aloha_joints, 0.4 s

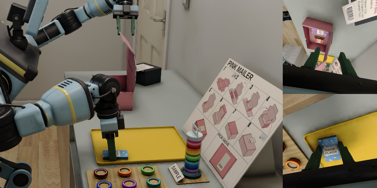R joints 143 82 -90 110 92 -97 32, 480 -467 18, 13 -3 -99, 8 100 -2, 44. L joints 152 32 -75 51 121 -109 -56, 620 226 251, -3 -54 -84, 100 -4 -1, 51. Torso joints 202. Base. Camera 330 -1576 599, 19 92 -33, 98 -19 5
[2.650, 0.557, -1.309, 0.889, 2.114, -1.895, -0.982, 0.46, 2.493, 1.431, -1.568, 1.914, 1.600, -1.686, 0.558, 0.40, 0.202, 0.000, 0.000, 0.000]

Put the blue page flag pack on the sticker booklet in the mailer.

[2.647, 0.557, -1.309, 0.889, 2.114, -1.893, -0.984, 0.46, 2.617, 1.378, -1.575, 1.873, 1.660, -1.789, 0.577, 0.38, 0.203, 0.000, 0.000, 0.000]
